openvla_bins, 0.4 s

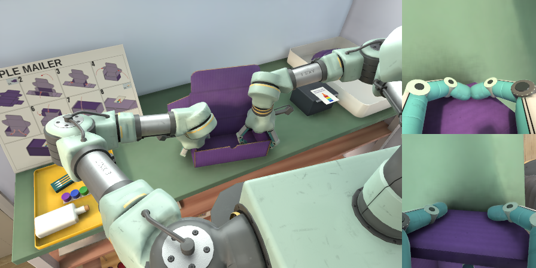R 190 17 873, 9 59 80, -28 79 -55, 66, tips 0 -42 144, 32 18 137, -39 21 144. L -42 25 867, -14 25 96, -63 -77 10, 7, tips 0 10 129, 7 -2 127, -15 -7 131. Base. Camera 665, 0 -69 -73

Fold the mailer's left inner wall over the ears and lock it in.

128 128 128 128 128 128 119 128 128 128 128 128 128 128 128 128 128 130 130 128 128 128 0 128 130 129 130 127 129 126 127 130 128 128 128
